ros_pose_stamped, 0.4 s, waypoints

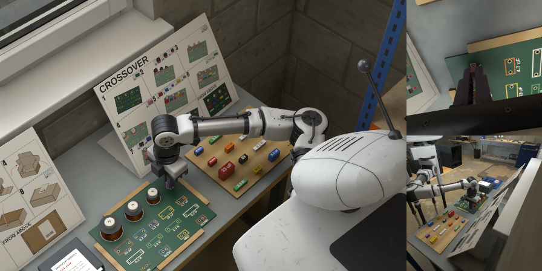R 687 29 798, 1 0 -100, -99 -12 0, 6. Base. Camera -130 546 2180, 50 -39 -77, -61 -79 0
pose: {position: {x: 0.6865, y: 0.0286, z: 0.7976}, orientation: {x: -0.748, y: 0.664, z: -0.003, w: 0.000}}
gripper: {position: 0.0057}
base: {forward: 0.0000, left: 0.0000, turn_left: 0.000}

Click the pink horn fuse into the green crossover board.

pose: {position: {x: 0.6865, y: 0.0286, z: 0.7816}, orientation: {x: -0.749, y: 0.662, z: -0.002, w: -0.003}}
gripper: {position: 0.0000}
base: {forward: -0.0004, left: -0.0008, turn_left: 0.000}
